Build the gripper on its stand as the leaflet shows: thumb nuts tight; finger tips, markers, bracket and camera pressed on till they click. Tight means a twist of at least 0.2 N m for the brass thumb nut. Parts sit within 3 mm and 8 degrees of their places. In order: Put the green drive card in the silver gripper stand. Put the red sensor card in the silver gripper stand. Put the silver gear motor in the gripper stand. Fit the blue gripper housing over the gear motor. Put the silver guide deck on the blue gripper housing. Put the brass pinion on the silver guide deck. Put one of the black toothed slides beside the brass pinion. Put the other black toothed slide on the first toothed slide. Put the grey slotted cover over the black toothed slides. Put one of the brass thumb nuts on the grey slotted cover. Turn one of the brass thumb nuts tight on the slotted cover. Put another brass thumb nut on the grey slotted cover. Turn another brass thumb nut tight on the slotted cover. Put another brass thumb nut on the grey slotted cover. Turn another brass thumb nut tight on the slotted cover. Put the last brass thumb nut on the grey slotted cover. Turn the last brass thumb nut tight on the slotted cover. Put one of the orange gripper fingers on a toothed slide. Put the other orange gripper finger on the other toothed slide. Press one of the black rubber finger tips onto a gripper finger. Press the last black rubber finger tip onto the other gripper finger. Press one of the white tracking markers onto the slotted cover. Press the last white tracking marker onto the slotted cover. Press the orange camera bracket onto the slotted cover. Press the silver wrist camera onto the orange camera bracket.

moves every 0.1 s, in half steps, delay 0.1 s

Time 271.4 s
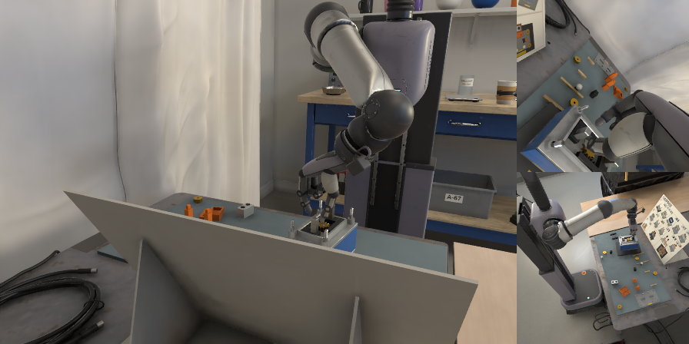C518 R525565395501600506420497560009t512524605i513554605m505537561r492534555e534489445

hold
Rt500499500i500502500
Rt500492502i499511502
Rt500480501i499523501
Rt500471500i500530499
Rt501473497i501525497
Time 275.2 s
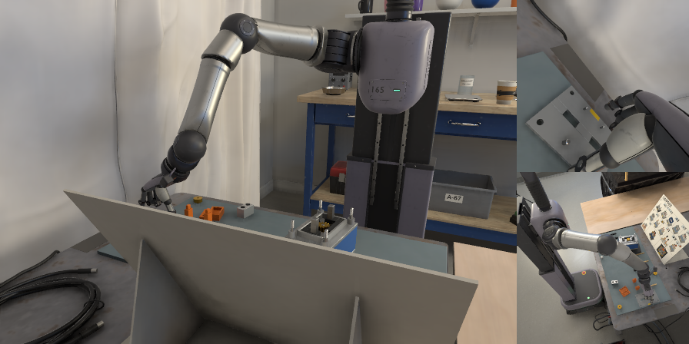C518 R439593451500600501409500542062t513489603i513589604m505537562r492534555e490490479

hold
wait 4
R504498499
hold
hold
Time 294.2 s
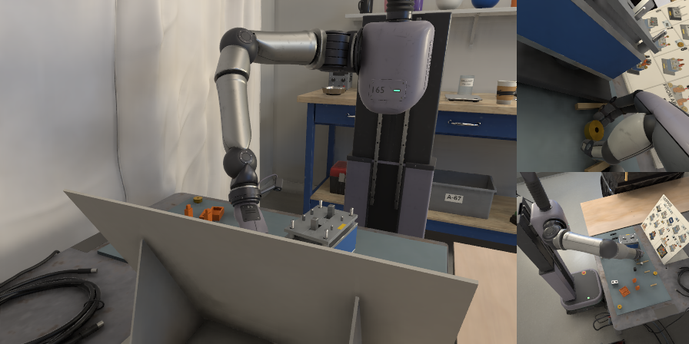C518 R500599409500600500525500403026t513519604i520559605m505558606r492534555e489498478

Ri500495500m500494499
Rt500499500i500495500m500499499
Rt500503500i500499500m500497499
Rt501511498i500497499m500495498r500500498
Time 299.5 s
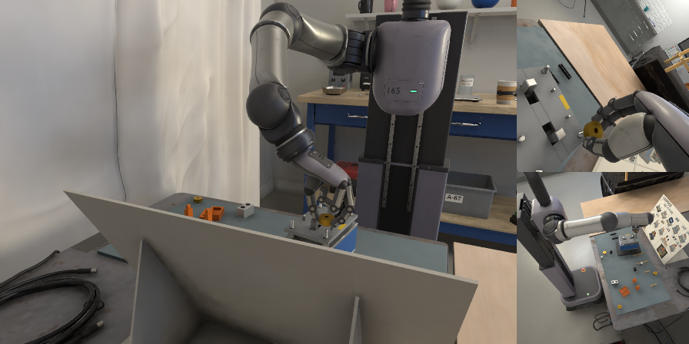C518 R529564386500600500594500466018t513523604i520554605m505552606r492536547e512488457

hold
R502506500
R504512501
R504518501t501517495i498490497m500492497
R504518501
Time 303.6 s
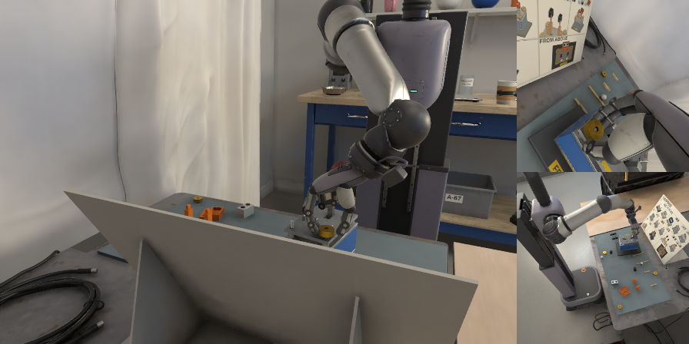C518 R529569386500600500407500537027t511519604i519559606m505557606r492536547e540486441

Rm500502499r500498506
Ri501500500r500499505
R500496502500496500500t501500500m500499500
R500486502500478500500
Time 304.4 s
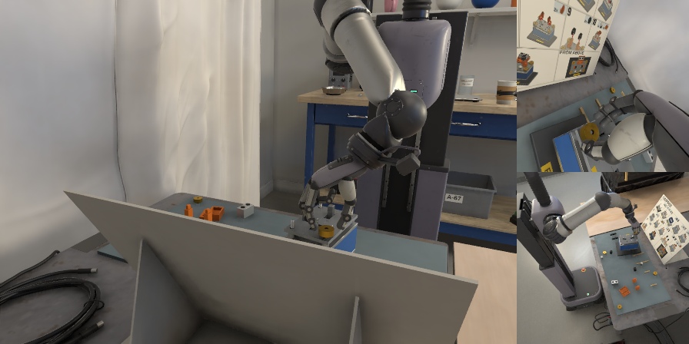C518 R529566386499600499400499505029t513519604i520560606m505560605r492534555e538479444

R501488504502378500500
R502496502500378500500
R504498503500378500500
R504498503500378500500
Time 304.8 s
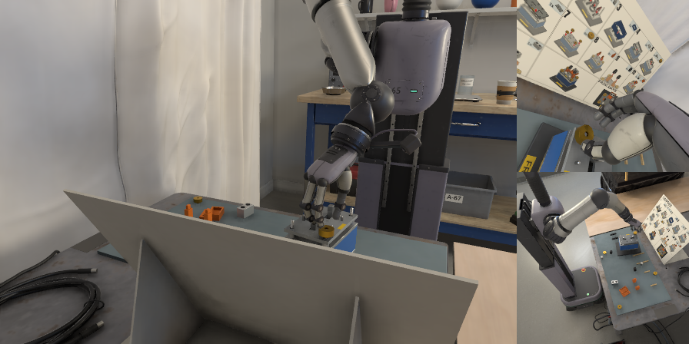C518 R528564386499600500423499437029t513519604i520560606m505560605r492534555e531468452

R502498502500376500500
R502500502500376500500
R500500502500378500500
R500498500500378500500
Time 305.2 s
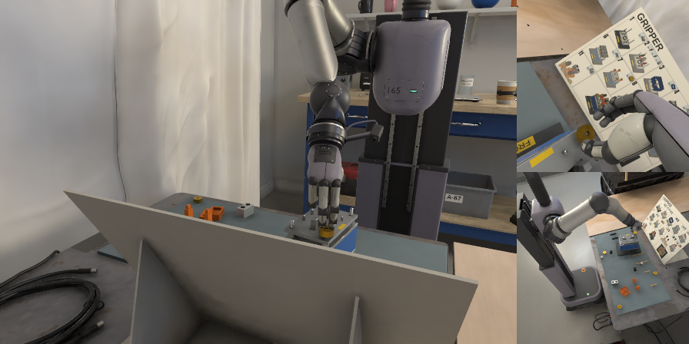C518 R529564387499600500487499401029t513519604i520560606m505560605r492534555e522466459

R500498500500378500500
R500498502502376500500e508534473
R500502502502376500500
R502508502502376500500
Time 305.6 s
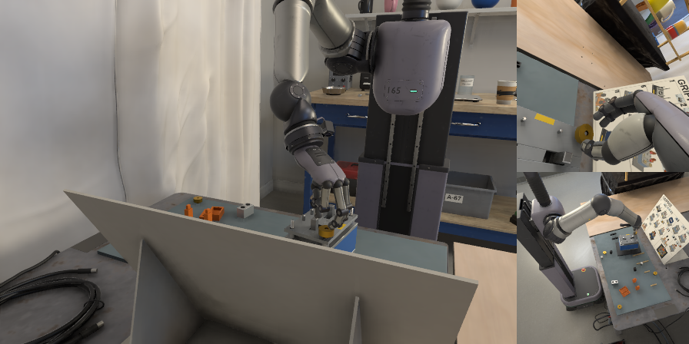C518 R528564386499600499558500419029t513519604i520560606m505560605r492534555e522468457

R502518502502382500500
R502524502502402500500
R502524502502426498500
R504516503502456498500
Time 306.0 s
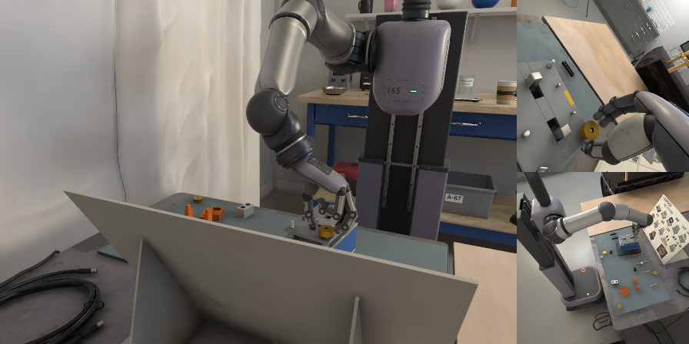C518 R528568386499600499596501473029t513519604i520560606m505560605r492534555e523482450

hold
hold
hold
hold
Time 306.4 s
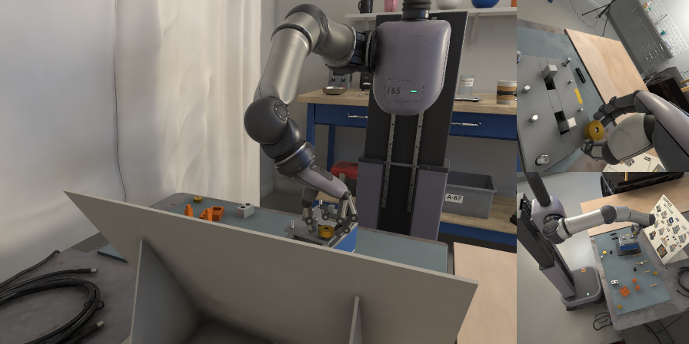C518 R528569387500600500599500487029t513519604i520560606m505560605r492534555e524489448

Rt500505500i500494500m500495500
hold
Ri500493500m500495500
Rt500504500i500498499m500500499
Rt500502499i499496499m500498499
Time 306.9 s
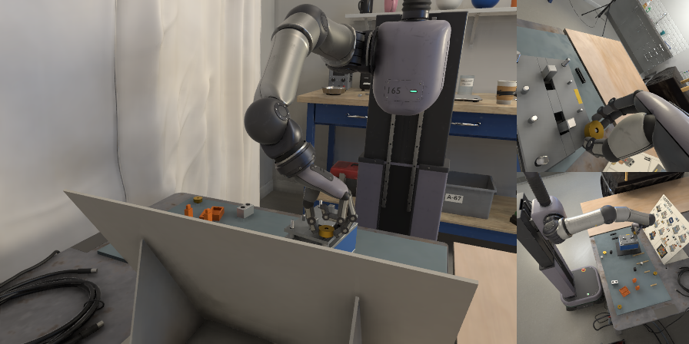C518 R528569387500600500599500486021t513522605i520555606m505556606r492534555e524489448

Rt501509498i499494498m500495498r500500499
Rt501515495i498490497m500491497r500500497
Rt501516495m500491497
R502498500498504502500i499490497m500491497
R502498500498524502500i499490497r500500498
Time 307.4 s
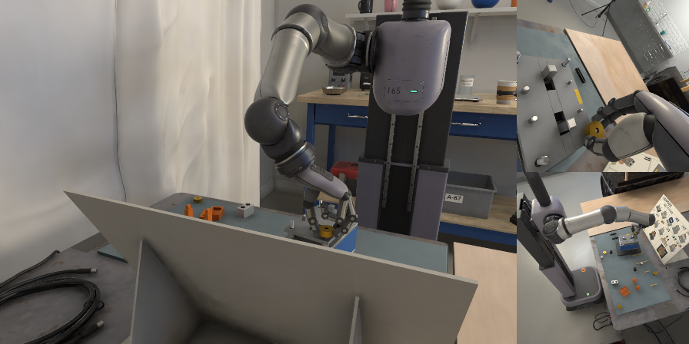C518 R528569387500600500599500486018t513524604i520554605m505556605r492534553e524489448

R502498500500548500500r500500498e491456516
R502498500500578500500r500500498
R502498500500602500500
R502498500498618500500t502516495r500500498
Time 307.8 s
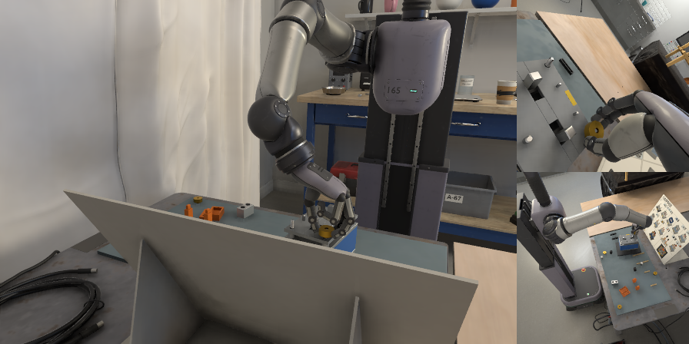C518 R529569386500600500589500455018t512524604i521553605m505555605r492534551e522483450

R502498502498622500500
R500498502500624500500
R500498502500624500500i498492498r500501498
R502498502500624500500e475498521
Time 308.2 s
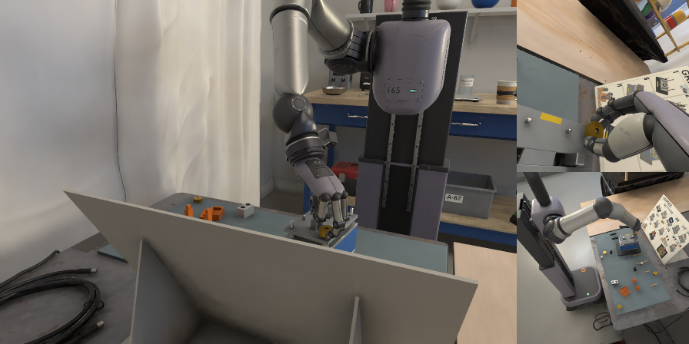C518 R529569386500600499536499407018t512524604i521553605m505555605r492534549e519472457

R502498502500622500500
R502498502502622500500
R502498502502622502500t503516495r500501499e529516469
R502498502500622502500
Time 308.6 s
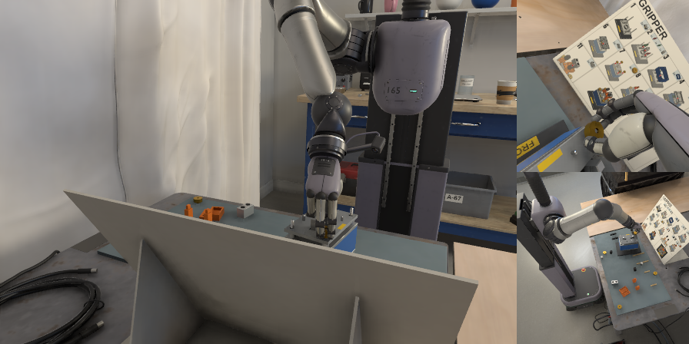C518 R529569386501600500462500407018t512524604i521553606m505555605r492535547e517472459

R502498502500622502500
R502498500500624502500
R502498500500624502500
R504498501500624500500
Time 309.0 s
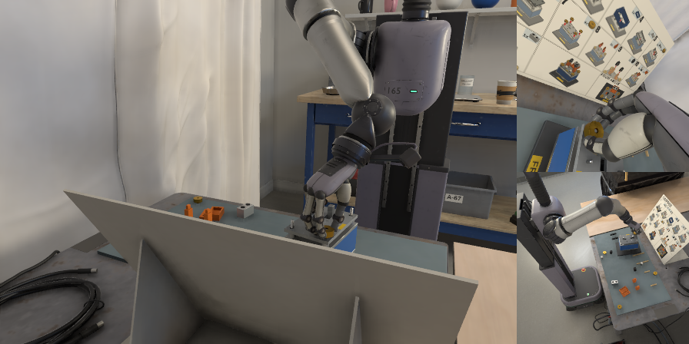C518 R529569386500600499409500458018t513524604i521553606m505555605r492536547e525476451

R504498501500618500500
R504498503500598500500
R504498503500574500500t502512497i499494498m500494498
R504498503500544500500t501503499i500498499m500498499
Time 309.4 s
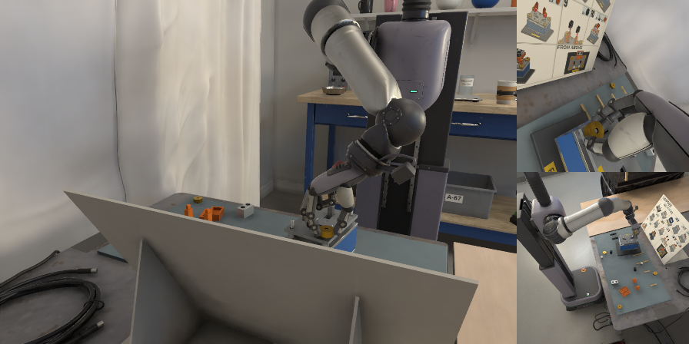C518 R529569386500600499403500524018t513524604i521553606m505555605r492536547e534486444

Rt500499500i500501500m500501500
Rt500497500i500502500m500502500
Rt500496500i499503500m500503500
Rt500496500i499503500m500503500
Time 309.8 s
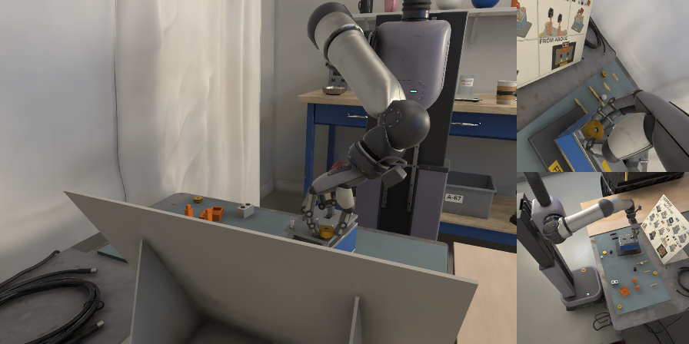C518 R529569386500600500407500537022t513522604i521556606m506557606r492536547e536489442

Rt500498500
R502498500i500501500
R502496500500496500500
R502488500500478500500
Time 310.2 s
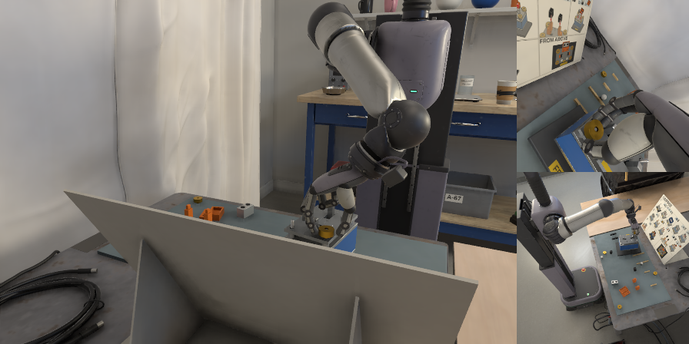C518 R529569386500600500407500537028t513519604i520559606m506560606r492536547e536489442

R500478500500452500500
R500472502500420500500i500502500r500499502
R499472504500396502500r500499504
R501480504500384500500i499501499r500498505
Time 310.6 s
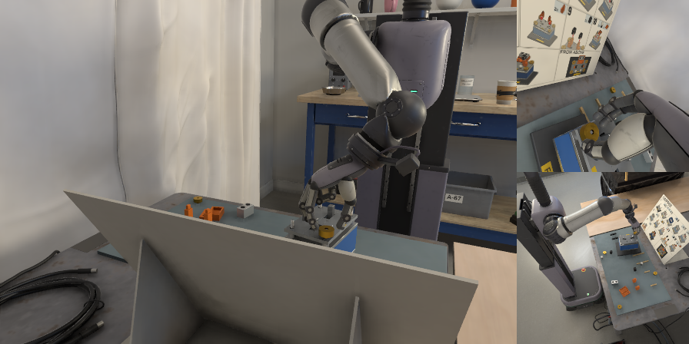C518 R529566386500600500400500505028t513519604i521559606m506560606r492535547e533483445

R504488503500378500500r500498505
R504496503502378500500r500499505
R504498503502378500500
R502500502500378500500
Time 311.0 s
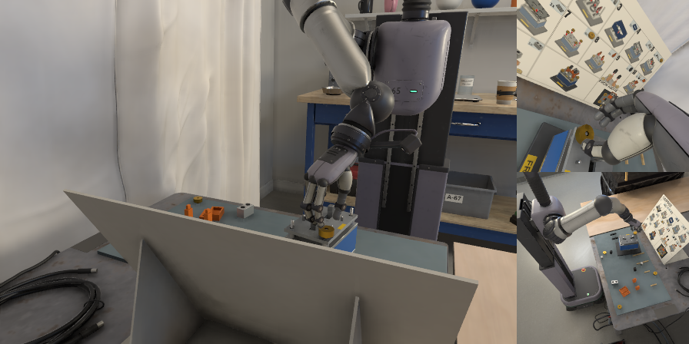C518 R529564386499600500423500436028t513519604i520560605m506560606r492533554e524473453

R502498502500378500500
R499498504500384500500
R502500502500390500500r500500501
R500498498498394500500e572462470
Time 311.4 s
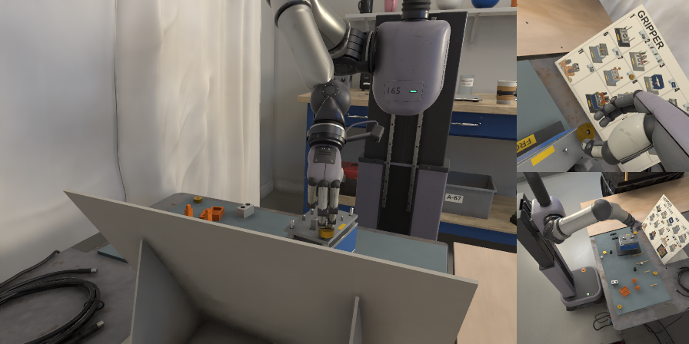C518 R529565387499600501485500401028t513519604i520560605m506560606r492533555e516470462

R501494494498392500500
R500492498500388500500
R502494502502384500500
R501504504502380498500
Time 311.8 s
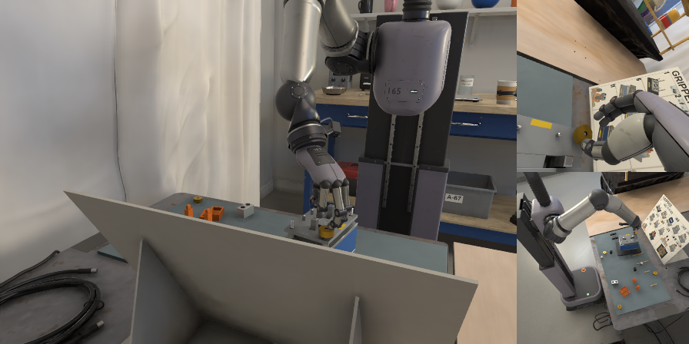C518 R529564386499600499549499413028t513519604i520560605m506560606r492533556e527466456

R501516504502378498500
R501524504502388500500
R502526502502408500500
R502520502502438500500
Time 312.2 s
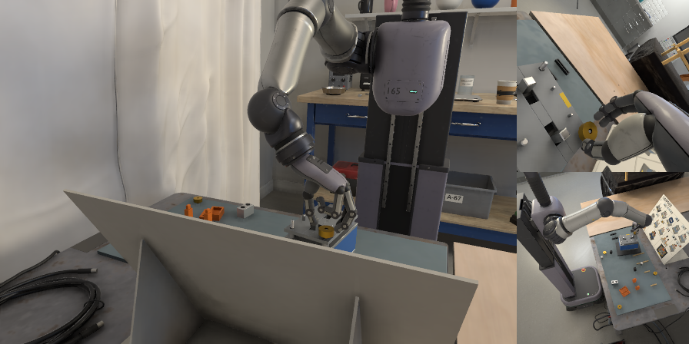C518 R528567386500600499594500466028t513519604i520560605m506560606r492533556e527479449

R504512503502468500500
R504504503500488500500
hold
hold
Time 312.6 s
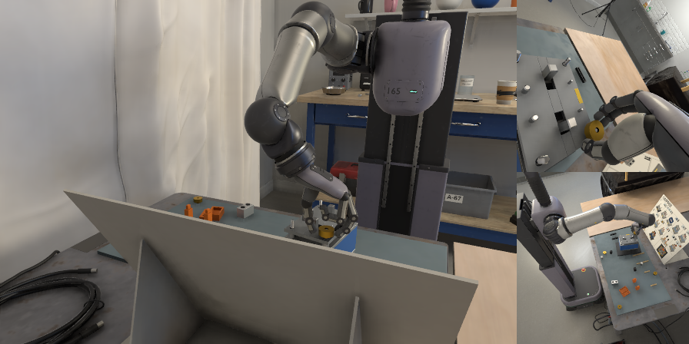C518 R528570387500600500599500487028t513519604i520560605m506560606r492533556e527488446

hold
Rt500504500i500496500m500494499
hold
hold
Rt500503500i500496500m499500500
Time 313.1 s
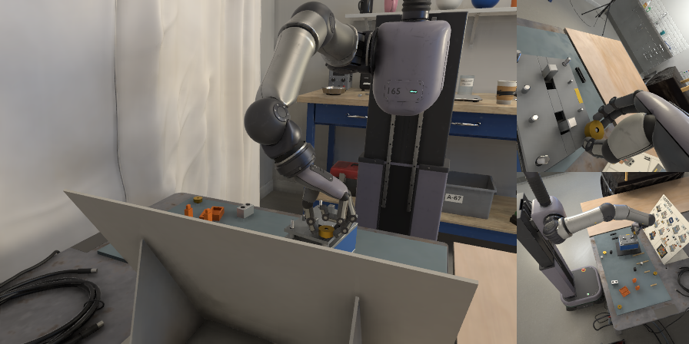C518 R528570387500600500599500486022t513522604i520557605m506556605r492533556e527489446

Rt500499500i500496500m500501500
Ri500501500m500499500
R502498500t500506499i500499500m500496499r500500499
Rt501511497i499496498m500494498r500500497
R502498500500512500500t500507498i500497499m500496498
R502498500500532500500t500507498i499496499m500495498e501470506
R502498500500560500500t500509498r500500498
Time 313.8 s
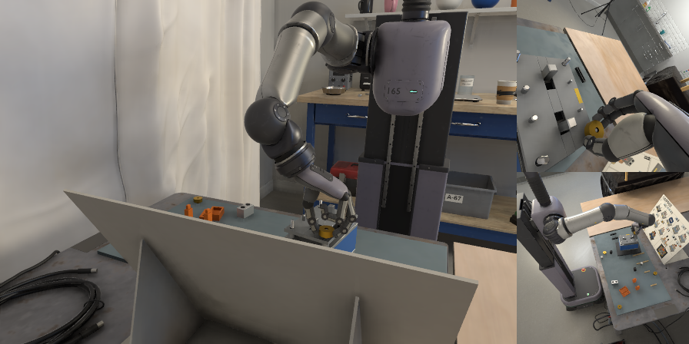C518 R528570386500600500599500485019t513524604i520555605m506556605r492533553e527488446

R502498500500588500500i499496499m499494498r500500498
R502498500500610500500t501511497i499495499r500500498
R502498500498620500500t501512497m499493498r500500498e490424539
R502498500500620500500t501514496i499494499r500500498
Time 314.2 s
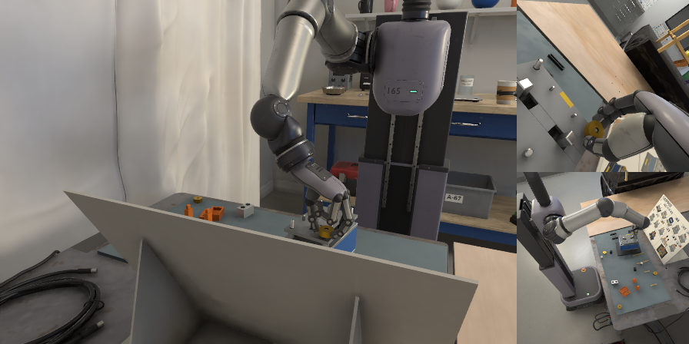C518 R529570386500600500581500442019t513523604i520555605m505555605r492533551e526477450

R502498500500616500500t501516495i499494498m500493498r500500498
R502502502502612500500r500501498
R501500504502614500500t501517495e407540554
R500498502502618500500
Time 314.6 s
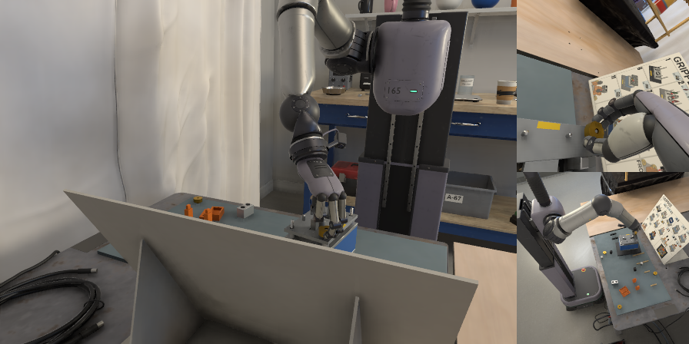C518 R529570386500600499523499403018t513523604i519553605m505554605r492534549e520470458

R500498500500622502500
R500498500498624502500t502514496i499493498m500490496r500501499
R502498500498624502500
R500498500498622502500
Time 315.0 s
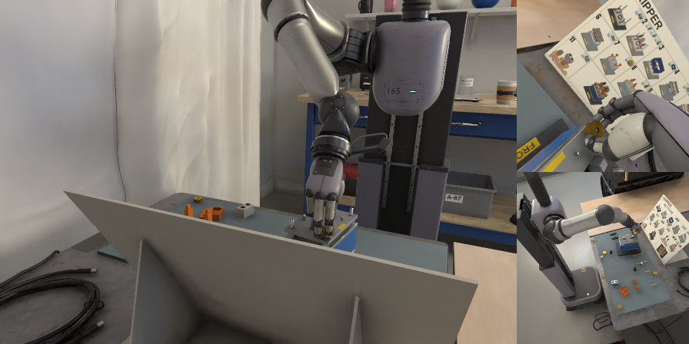C518 R529570387500600500452501412018t513525604i519555605m505556605r492535548e514477459

R502498500500622502500
R502498500500622502500
R502498500500624502500m499492497r499501499
R502498500500618500500
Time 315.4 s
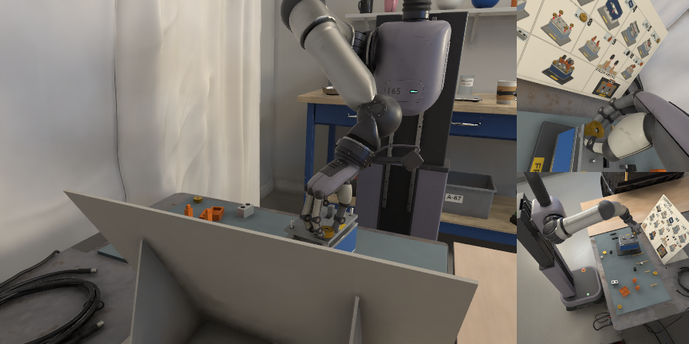C518 R529570386500600499405500469018t513524604i519554605m506555605r492535547e524482450

R502498502500598500500
R504498503500572500500t501510497i500496499m500495498
R504498503500540500500t500502500i500499500m500499500
Rt500499500i500501500m500501500
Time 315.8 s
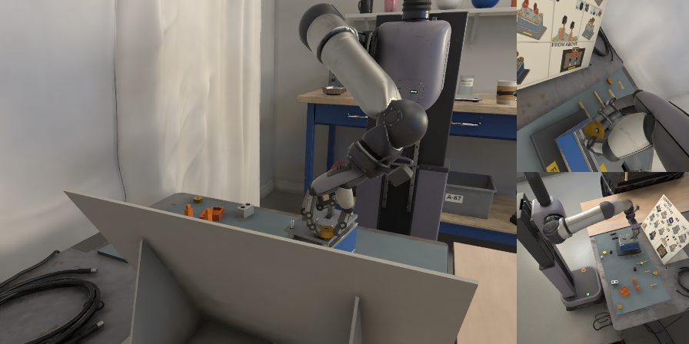C518 R529570386500600499405500530018t513524604i519554605m505555605r491536546e532490444

Rt500497500i499502500m500502500
Rt500497500i499503500m500503500
hold
hold
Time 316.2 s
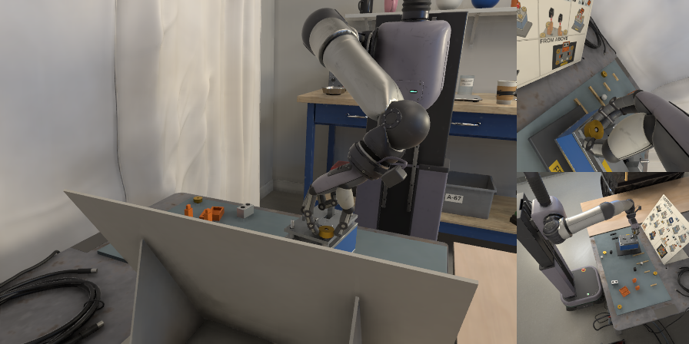C518 R529570386500600500407500537023t513522604i519557605m505558605r491536546e533492443

hold
hold
Re511490496
Re522480494
Re528476493
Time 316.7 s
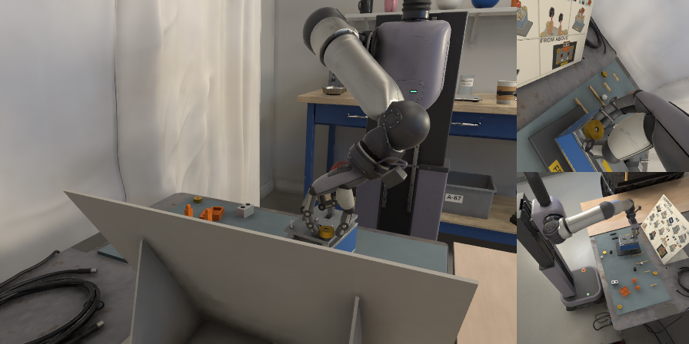C518 R529570386500600500407500537026t513520604i519558605m505559605r491536546e534491443

R502494500500496500500t500499500i501500500r501499504e527474495
R502486500500478500500r501498505e516462501
R500478502500454502500
R500472502500422502500r500499504e489424526
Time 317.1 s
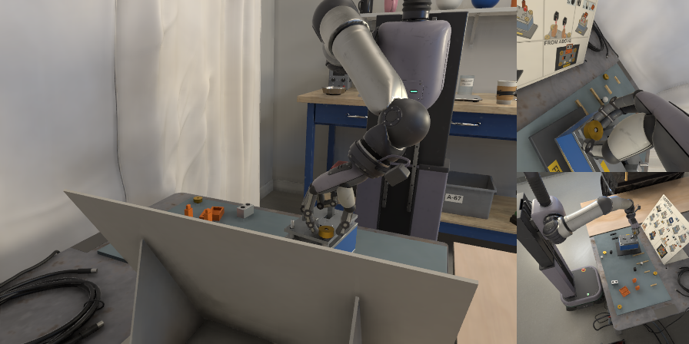C518 R529569386500600500405500530027t512520604i520558605m505559605r492535550e538486442

R499472504500398500500i500501500r500499504
R501480504502382500500
R503490505502378500500
R504496503502376500500r500500501
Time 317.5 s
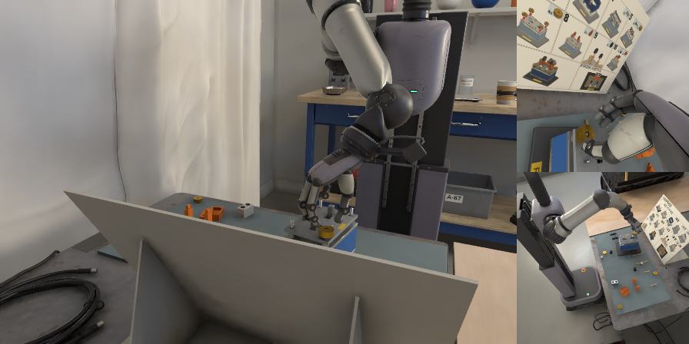C518 R528565386499600500405499469027t512520604i520559605m505559605r492534554e534473448

R504498503500378500500
R504498503500378498500r500500501
R502500502500378498500
R500498502500376500500
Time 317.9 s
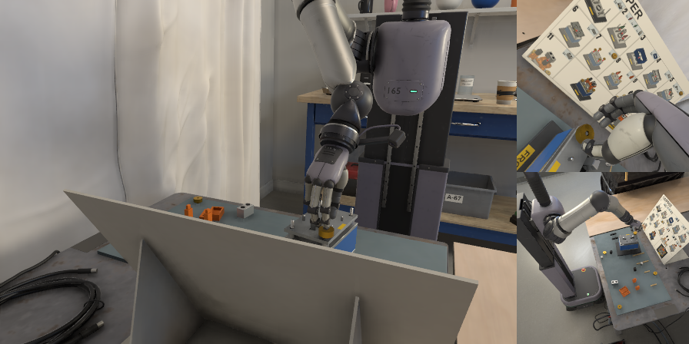C518 R529565386500600500451500413027t512520604i520559605m505559605r492534555e525467456

R500498502500376500500
R500498500500378500500
R502498500500378500500
R502498500500378500500
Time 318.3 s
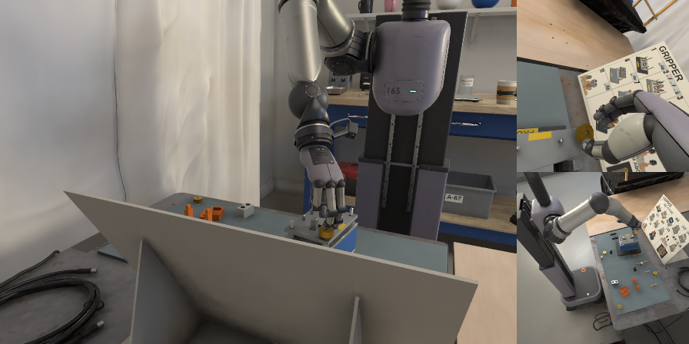C518 R529565386499600500524500403027t512520604i520559605m505559605r492534555e522466459

R500500502500376500500
R500510502502376500500
R502520502502382500500
R504526503502402500500
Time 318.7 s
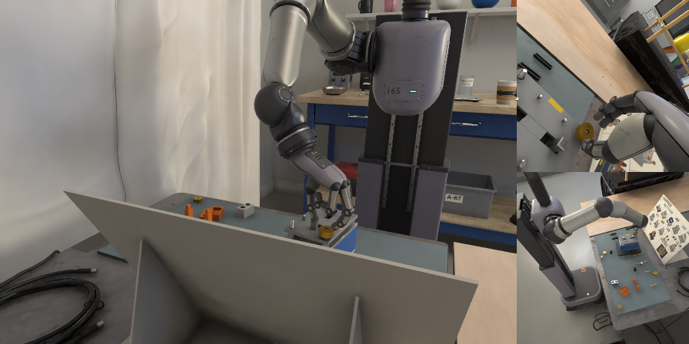C518 R528566386499600499584500446027t512520604i520559605m505559605r492534555e522474454

R504524503502426498500
R504514503502456500500
R502506502
hold
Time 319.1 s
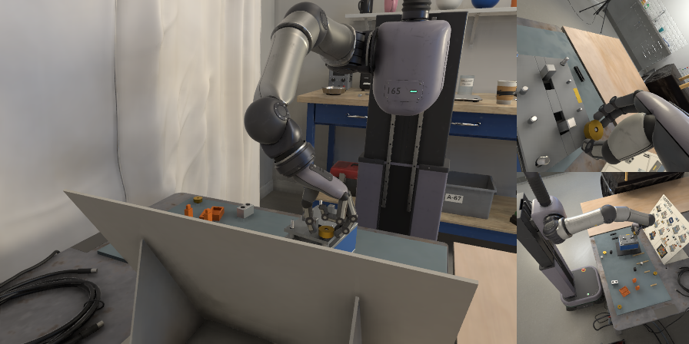C518 R528570386500600500599500485027t512520604i520559605m505559605r492534555e524488448

hold
hold
Rt500505500i500496500m500495500
hold
Rt500505500i500496500m500495500
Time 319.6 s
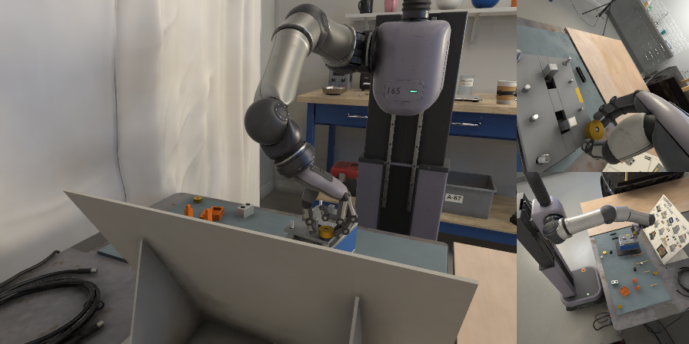C518 R528570386499600500599501486026t512520604i520559605m505558605r492534555e524489448

Rt500499500i500495500m500500499
Rt501505499i500498500m500497499
Rt501511497i499496499m500494498r500500498
Rt501516495i499494498m500492497
Rt501512497i499495498m500494498r500500497
R502498500500504500500t501512497i499494498m500493498
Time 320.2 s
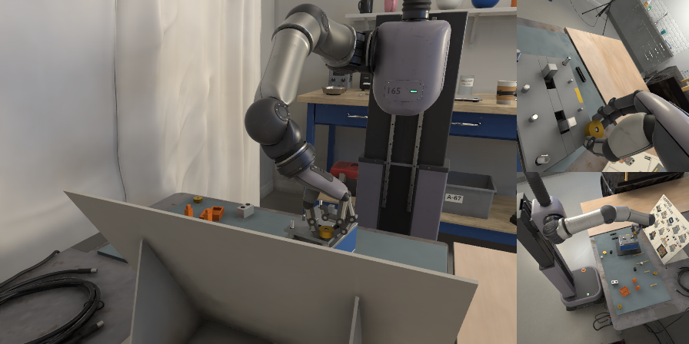C518 R528570386499600500599501486019t512524604i520556605m505555605r492534554e524489448

R504498501500522500500r500500498e499478506
R504498501500548500500t502512497r500500498
R502498502498580500500t502513496r500500498
R502498502498604500500r500500498
